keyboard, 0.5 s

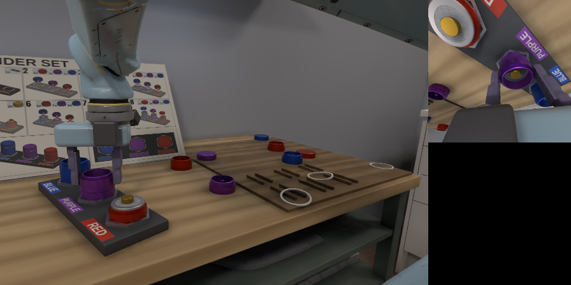R -161 154 432, 0 100 -1, -99 0 -14, 51. Base. Camera 206, 1 21 98, 100 -2 0

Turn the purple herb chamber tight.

> a1 w9 q25 z11
